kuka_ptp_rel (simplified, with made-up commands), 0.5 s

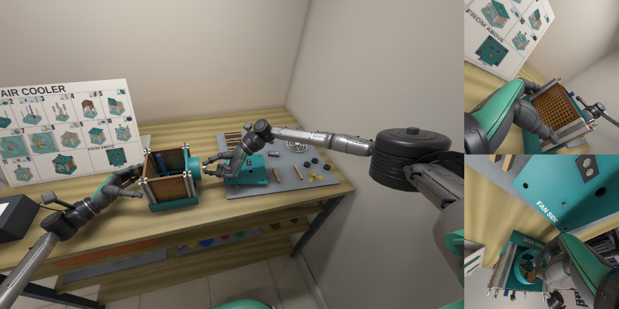R joints 72 38 -91 70 136 -61 106, 516 -40 90, 0 100 -4, -26 -4 -97, 9, tips 15 30 124, 16 63 125, 7 45 62, -10 43 56, -22 42 51. L joints 15 33 -19 71 139 -51 -19, 520 169 85, -1 -100 0, -100 1 -1, 96, tips 15 13 123, 21 -104 125, 4 -108 125, -13 -108 121, -28 -105 102. Torso joints 311. Base. Head -14 41. Camera 108 -20 550, 69 -18 -70, -23 -97 1

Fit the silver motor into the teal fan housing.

R: PTP_REL {A1 -0.30, A2 -0.78, A3 0.34, A4 -0.33, A5 0.12, A6 0.37, A7 -0.02}
R: GRIP(0.0)
L: PTP_REL {A1 0.03, A2 -0.22, A3 -0.10, A4 0.04, A5 -0.15, A6 0.19, A7 -0.02}
